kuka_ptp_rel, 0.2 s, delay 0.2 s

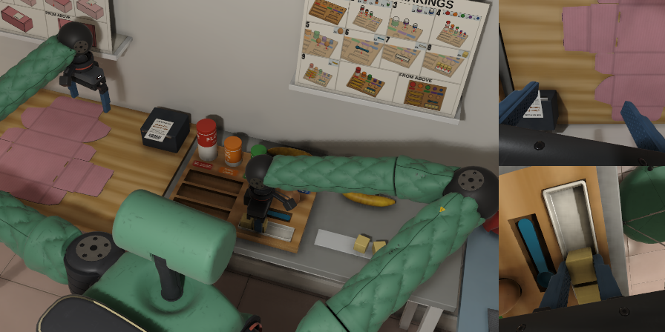R joints 114 23 -106 130 103 -71 -2, 490 56 49, 1 1 -100, -97 -24 -1, 31. L joints 83 95 -53 118 105 -115 27, 480 617 243, 0 0 -100, 0 100 0, 110. Torso joints 460. Camera -393 -442 1359, 58 35 -73, 52 -85 1

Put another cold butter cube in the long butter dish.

R: PTP_REL {A1 -0.01, A2 0.00, A3 -0.01, A4 -0.04, A5 0.09, A6 -0.06, A7 -0.07}
R: GRIP(40.6)
